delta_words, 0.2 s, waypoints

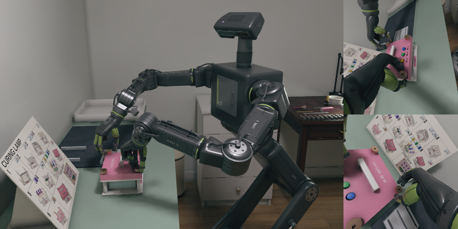R -269 553 1238, 0 100 1, -83 0 -56, 32, tips 15 23 124, 24 70 125, 6 70 125, -10 41 63, -22 40 57. L -134 554 1083, 0 100 -1, 56 -1 -83, 31, tips 15 -24 124, 23 -70 125, 6 -70 125, -10 -41 63, -21 -39 57. Base. Camera 661, -1 31 95, 100 2 0

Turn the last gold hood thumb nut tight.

R right 0 ccw 21t500500500i500499499m500500499r500500501l500500501 L down 1 away 1 tipaway 1 ccw 21 open 1t500500500i500500501m500500500r500500502l501501502 B500500500
